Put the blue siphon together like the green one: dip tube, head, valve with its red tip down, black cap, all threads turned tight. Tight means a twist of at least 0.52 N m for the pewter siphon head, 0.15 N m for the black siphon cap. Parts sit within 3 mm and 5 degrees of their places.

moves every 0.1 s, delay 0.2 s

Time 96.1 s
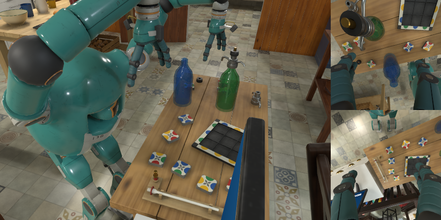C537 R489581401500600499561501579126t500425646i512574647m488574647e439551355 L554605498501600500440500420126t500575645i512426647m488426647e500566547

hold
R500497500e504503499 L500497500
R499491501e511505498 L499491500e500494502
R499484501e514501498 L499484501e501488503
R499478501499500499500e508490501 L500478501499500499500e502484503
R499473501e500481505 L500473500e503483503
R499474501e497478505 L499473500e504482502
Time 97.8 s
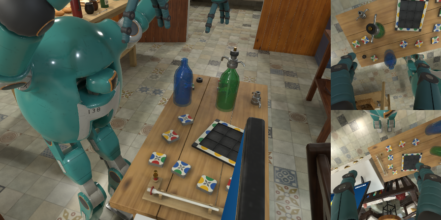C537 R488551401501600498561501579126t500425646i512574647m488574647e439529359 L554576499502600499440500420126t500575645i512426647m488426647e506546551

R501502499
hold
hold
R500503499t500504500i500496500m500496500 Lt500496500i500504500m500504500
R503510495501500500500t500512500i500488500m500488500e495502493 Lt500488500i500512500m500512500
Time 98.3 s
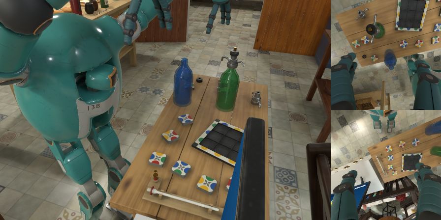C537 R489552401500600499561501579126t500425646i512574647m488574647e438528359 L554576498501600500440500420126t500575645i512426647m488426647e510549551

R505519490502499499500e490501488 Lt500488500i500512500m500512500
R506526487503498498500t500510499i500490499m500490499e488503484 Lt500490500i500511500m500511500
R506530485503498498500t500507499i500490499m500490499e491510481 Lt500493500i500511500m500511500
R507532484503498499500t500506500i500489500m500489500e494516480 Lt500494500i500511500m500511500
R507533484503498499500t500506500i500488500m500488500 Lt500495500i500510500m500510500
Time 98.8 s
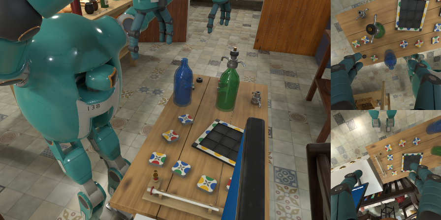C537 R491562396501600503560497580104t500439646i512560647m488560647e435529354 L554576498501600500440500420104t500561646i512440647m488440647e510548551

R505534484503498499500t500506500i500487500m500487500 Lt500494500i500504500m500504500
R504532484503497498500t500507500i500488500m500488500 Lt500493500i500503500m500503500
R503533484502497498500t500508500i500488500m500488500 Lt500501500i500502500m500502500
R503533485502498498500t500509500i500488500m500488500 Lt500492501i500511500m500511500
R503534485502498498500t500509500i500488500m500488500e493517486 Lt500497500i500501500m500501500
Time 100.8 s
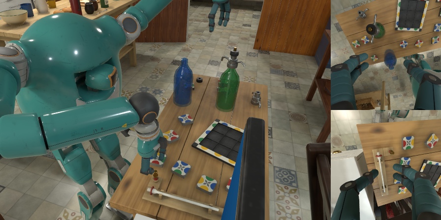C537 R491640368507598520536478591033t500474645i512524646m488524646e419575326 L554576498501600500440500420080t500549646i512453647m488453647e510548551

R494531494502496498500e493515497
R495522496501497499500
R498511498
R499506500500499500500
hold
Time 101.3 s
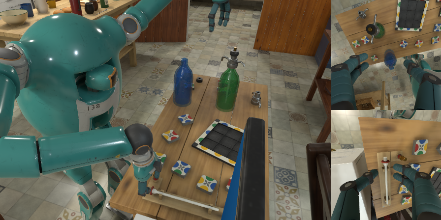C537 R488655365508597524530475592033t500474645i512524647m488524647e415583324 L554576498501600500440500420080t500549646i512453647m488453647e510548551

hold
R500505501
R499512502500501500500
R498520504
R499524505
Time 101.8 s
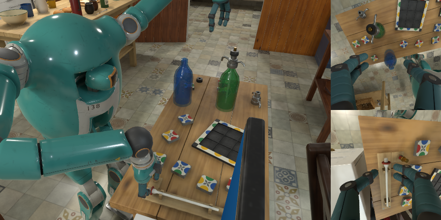C537 R488658365508597524529475592033t500474645i512524647m488524647e415585324 L554576498501600500440500420080t500549646i512453647m488453647e510548551

R501523505
R501520505t500503500i500498500m500498500
R501514503t500504499i500497499m500497499
R500510502t500502500i500498500m500498500
Rt500504499i500496499m500496499
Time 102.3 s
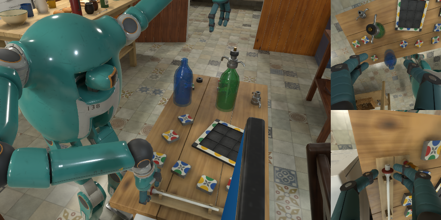C537 R488670368508597524530474592032t500475645i512524646m488524646e417591326 L554576498501600500440500420080t500549646i512453647m488453647e510548551

R500501501t500499500i500501500m500501500
Rt500504499i500497499m500497499
Rt500502501i500498501m500498501
Rt500503501i500497501m500497501
Rt500503501i500497501m500497501
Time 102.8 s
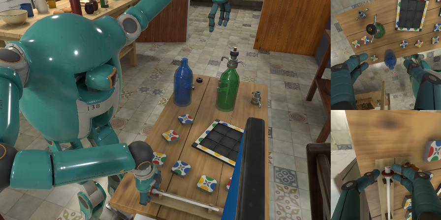C537 R488672368508597524530475592025t500479645i512521646m488521646e417593326 L554576498501600500440500420080t500549646i512453647m488453647e510548551

Rt500505500i500495500m500495500
Rt500505500i500495500m500495500
Rt500500499i500495500m500499500
Rt500505498i500497499m500496499
Rt500511496i500493497m500491497
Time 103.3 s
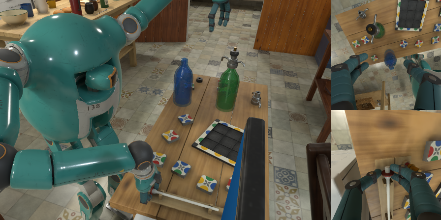C537 R488671368508597524530474592018t500482646i512517647m488518647e417593326 L554576498501600500440500420080t500549646i512453647m488453647e510548551

Rt500517493i500490495m500487495
hold
Ri500489496m500487495
Rt500515494
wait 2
R500494500501501500500
R500487500
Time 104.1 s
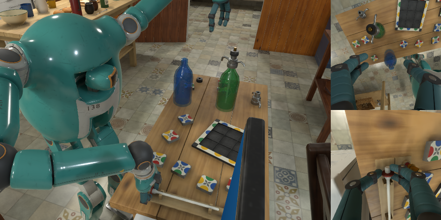C537 R488672368508597524530474592016t500484645i512516646m488517647e417593326 L554576498501600500440500420080t500549646i512453647m488453647e510548551

R501478502502504499500
R502471505504508499500e494485496
R504461510509515497500e488482494
R506452514513522495500
R507448518516525496500
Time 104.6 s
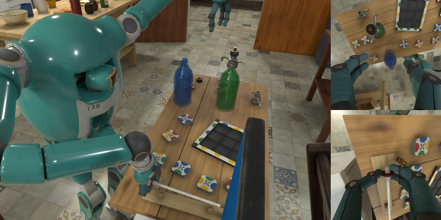C537 R489660370513595528538469587016t500484645i512516646m488517647e415589325 L554576498501600500440500420080t500549646i512453647m488453647e510548551

R508448520518525497500
R509449521520524497500
R509449521521523498500e487487496
R509450521522522499500e490487498
R509450522523521500500e492489499
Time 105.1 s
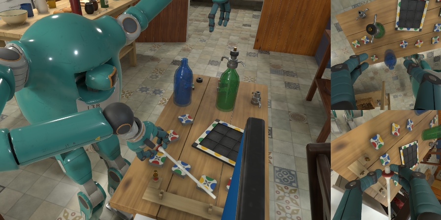C537 R494632381537581546567443547016t500484645i512516646m488517647e406581322 L554576498501600500440500420080t500549646i512453647m488453647e510548551

R509451521524519501500e494491499
R508456520523516502500e497493499
R506467515517511502500
R504478509511507501500
R502491504
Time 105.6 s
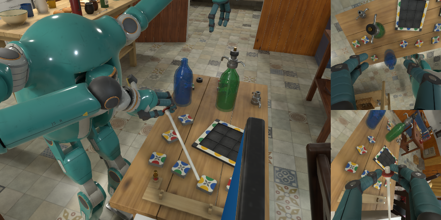C537 R499605392555559558576435495016t500484645i512516646m488517647e402575321 L554576498501600500440500420080t500549646i512453647m488453647e510548551

R501498501502501500500
hold
R500500500
hold
B499501499
B498504498
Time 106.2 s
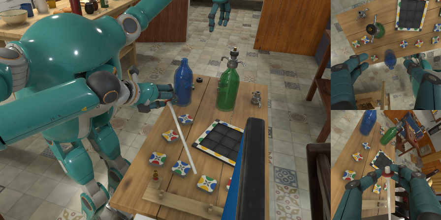C537 R500601394558555560576436486016t500484645i512516646m488517647e403574321 L554576498501600500440500420080t500549646i512453647m488453647e510548551

B496507496
B494509494
B492511492
B491514491
B489517490
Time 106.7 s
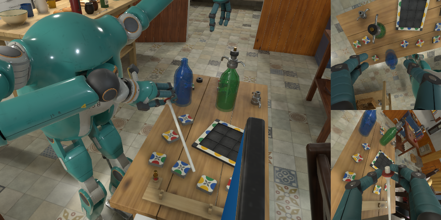C537 R500601396559555559576436485016t500484645i512516646m488517647e401574324 L555576500501600500439500421080t500549646i512453647m488453647e511548553

B488519488
B487521486
B485524485
B483526484
B482527483
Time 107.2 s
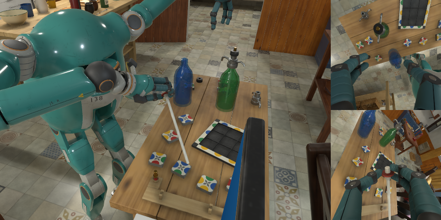C537 R498601404561555556575436482016t500484645i512516646m488517647e397574336 L558576505501600500435501424080t500549646i512453647m488453647e516548560

B482529482
B481531480
B480533479
B478535478
Rm500486494 B477536478
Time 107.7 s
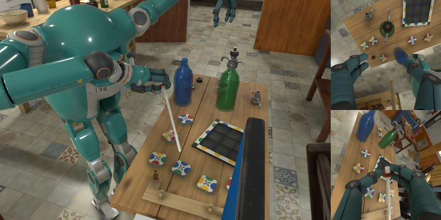C537 R496601417565555552573436476016t500484645i512516646m488517647e390574356 L564576514501600500430501429080t500549646i512453647m488453647e525548571

R500500501499500500500 B477536477
B477537476
B477538476
B476539476
B475540475
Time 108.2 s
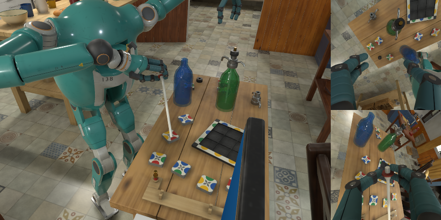C537 R495601434569556546571436470016t500484645i512516646m488517646e384574382 L571576524501600500424501435080t500549646i512453647m488453647e538548584

B475540474
B475540475
B475539475
B475539475
B476539476
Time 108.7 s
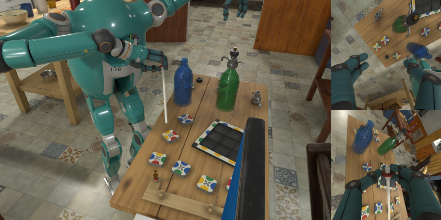C537 R496601452573556539568436464016t500484645i512516646m488517646e381574411 L580576535501600499418501443080t500549646i512453647m488453647e552548597

B476539476
B477538476
B478536477
B478535478
B478534478
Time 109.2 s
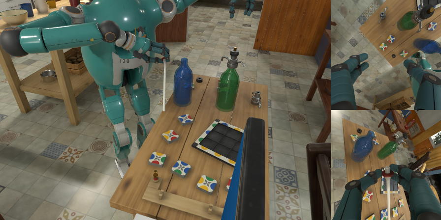C537 R498601470577556531564436458016t500484645i512516646m488517646e380574440 L590576544501600499413500451080t500549646i512453647m488453647e568548609

B480532479
B481531481
B482529482
B483527483
B484525484
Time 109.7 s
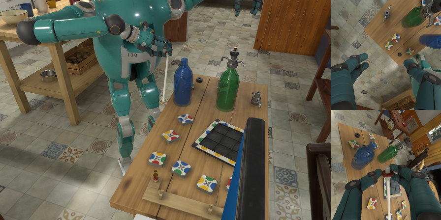C537 R502601484579556525560436453016t500484645i512516646m488517646e381574464 L599576551501600499409500458080t500549646i512453647m488453647e583548617

B485523486
B487520487
B488518488
B490516490
B491514491
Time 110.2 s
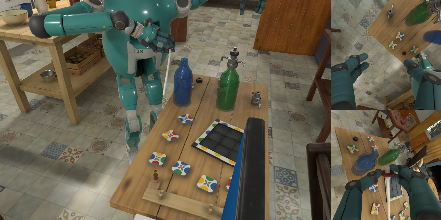C537 R505601494580556521558436449016t500484645i512516646m488517646e383574482 L605576555501600499407500463080t500549646i512453647m488453647e594548623

B493511493
B495508495
B496505497
B498503498
hold
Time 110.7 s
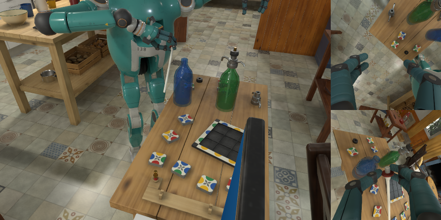C537 R506601499581556518556436448016t500484645i512516646m488517646e385574491 L609576557501600499406500466080t500549646i512453647m488453647e600548625

hold
hold
hold
hold
hold
hold
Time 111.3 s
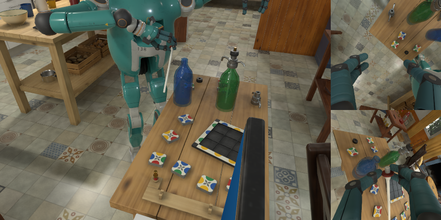C537 R506601499581556518556436447016t500484645i512516646m488517646e385574492 L609576557501600499406500466080t500549646i512453647m488453647e600548626

R502493502504502498500
R505484504508504496500
R510470507514507494500
R514459511520510491500
R516453512524510489500
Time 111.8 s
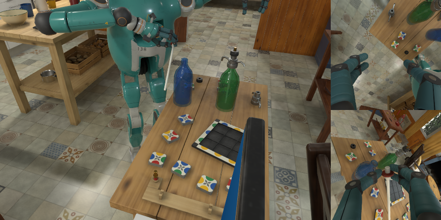C537 R508596501584551519551439440016t500484645i512516646m488517646e385573492 L609576557501600499406500466080t500549646i512453647m488453647e600548626

R516451512526509489500e505488499
R515450512528507489500e506486499
R513450511528506489500e507489499
R510452509530504489500e507495499
R507461508529502490500
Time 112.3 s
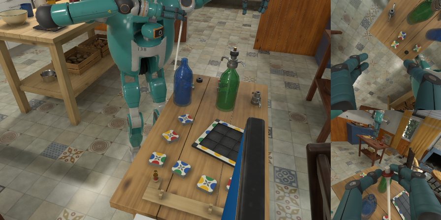C537 R517569507595522521528468410016t500484645i512516646m488517646e388568492 L609576557501600499406500466080t500549646i512453647m488453647e600548626

R503483504521501493500
R500503502511500496500
R499507501
R500503500500500499500
hold
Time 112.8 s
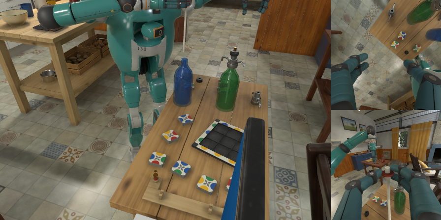C537 R520557510597501523523500403016t500484645i512516646m488517646e389568491 L609576557501600499406500466080t500549646i512453647m488453647e600548626

hold
R501503500
R502507500
R503512499
R503516499501500500500
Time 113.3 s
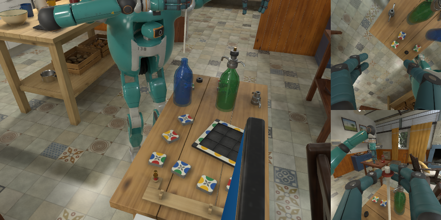C537 R520558510597500523523500403016t500484645i512516646m488517646e390569491 L609576557501600499406500466080t500549646i512453647m488453647e600548626

R503517499
R502518500
R500523500
R500531500
R500541499
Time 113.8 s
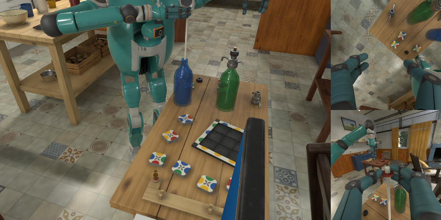C537 R521567510597500523523501403016t500484645i512516646m488517646e391575490 L609576557501600499406500466080t500549646i512453647m488453647e600548626

R500547499
R500551499
R500551500e499550510
R500550500500500501500e499550514
R500547500e500549519
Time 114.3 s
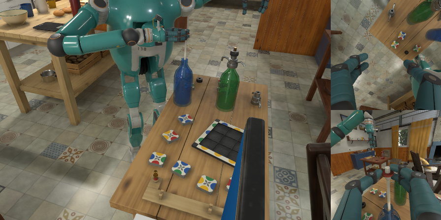C537 R521592510597500523523501403016t500484645i512516646m488517646e390596492 L609576557501600499406500466080t500549646i512453647m488453647e600548626

R500539500e500542520
R500530500e501531517
R500520499e500519511
R500511500e500510506
R500505500e500504502
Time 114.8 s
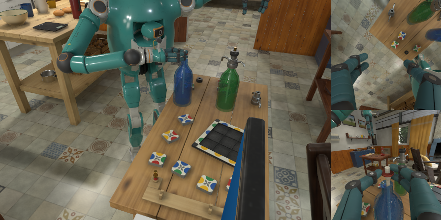C537 R521613510597500523523501403016t500484645i512516646m488517646e391621501 L609576557501600499406500466080t500549646i512453647m488453647e600548626

Re500501500
R500500500
hold
Rt500511496i500491497m500490496 L501501500t500495500i500503500m500503500
Rt500504499i500497499m500496499 L504507497499498502500t500487500i500511500m500511500
R500501500499500500500t500499500i500501500m500501500 L509515494498496504500i500511500m500511500
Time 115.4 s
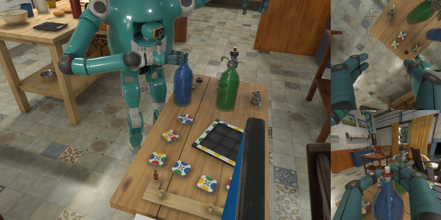C537 R521615510597500523523501403016t500484645i512516646m488517646e391624503 L609576557501600499406500466080t500549646i512453647m488453647e600548626

Rt500498500i500502500m500502500 L516527488496494506500t500491500i500511500m500511500
Rt500497500i500504500m500503500 L520538481495492509500t500489500i500512500m500512500
R501501500t500496500i500504500m500504500 L519546476495492509500t500499500i500501500m500501500
Rt500488500i500512500m500511500 L517549473496492508500t500491499i500506499m500506499
R500501500t500487500i500514500m500513500 L512548471498493506500t500496500
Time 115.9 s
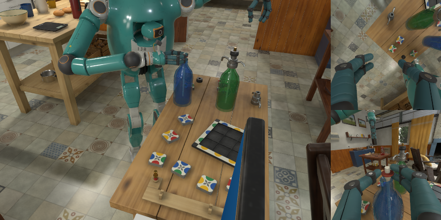C537 R521615510597501523523500403021t500481646i512518646m488519647e391624503 L615588552491599494410490458052t500535646i512466647m488466647e601550625

Rm500510500 L507549470500495505500t500492499i500507499m500507499
L503549469500496504500t500484495i500514497m500514497
Rt500497500 L500548468501497502500t500497499i500502500m500502500
R497496499t500490500i500510500m500510500 L497547468502498500500t500503501i500499501m500499501
R493491498501500500500t500482500i500517500m500518500 L494547467502499498500
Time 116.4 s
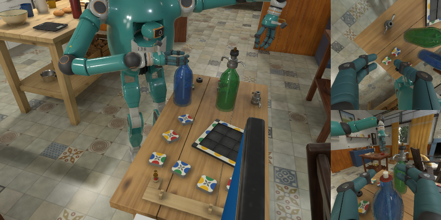C537 R521616510597501523523500403048t500467646i512532647m488532647e391624503 L620615536480597490417478448032t500524644i512475646m488475646e609571612

R486485496t500476500i500524500m500525500 L493546466503501496500
R480484493499500500500t500474500i500526500m500526500 L493545465504502493500
R474494490498499501500t500483499m500518499 L494541464504503489500
R472506488498498502500t500490499e478503513 L496535466503504487500
R477517489498498503500e483508514 L498523476502504490500
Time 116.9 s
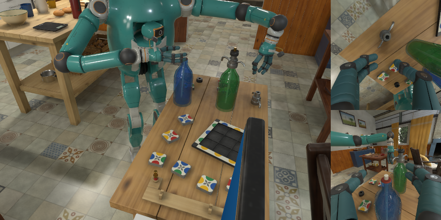C537 R516610508597501523523500403097t500442646i512556647m488557648e385621503 L617642518484599496417485447035t500526645i512474647m488474647e608589592

R484526490498499503500e490512514 L500512486501503493500
R489531493499500503500 L501505494
R492532495499500503500
R493534496499500504500
R495534498499500504500
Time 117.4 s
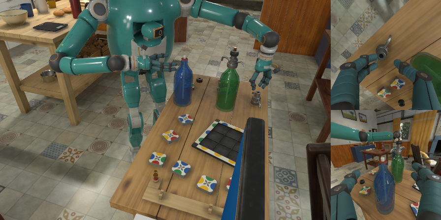C537 R504620503597507525525498403116t500433645i512566647m488566646e377625511 L616653506500600501412500452035t500527645i512474647m488474647e604595580

R496534500499500504500 L500500500
R497533501500500505500
R499531502500501505500
R501528504500501504500e501503503
R501520504500500503500e501502501
